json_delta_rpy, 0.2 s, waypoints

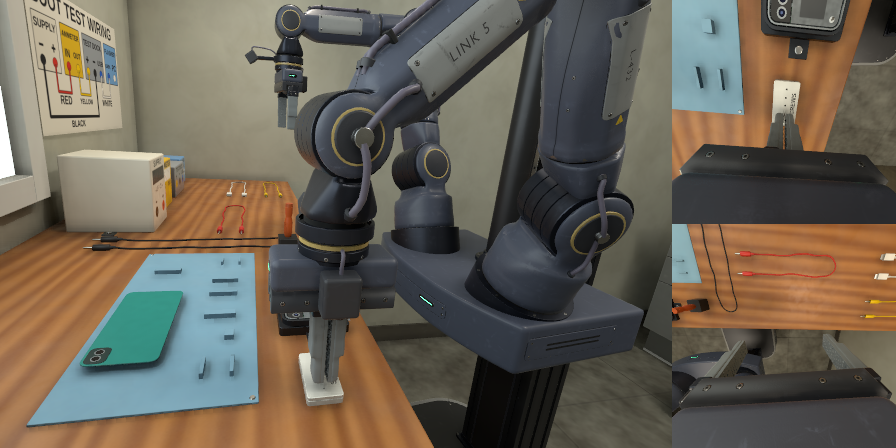R 362 -360 1070, 0 0 -100, 0 -100 0, 110. L 445 280 851, 0 1 -100, -99 10 0, 2. Camera 550 571 1085, -33 -90 -27, -94 32 7

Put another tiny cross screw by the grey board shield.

{"right": {"position": {"x": 0.1, "y": -0.1, "z": -0.1}, "rotation": {"roll": 0.0, "pitch": -0.1, "yaw": 0.0}}, "left": {"position": {"x": -0.4, "y": -11.7, "z": 10.4}, "grip": 0.06}}
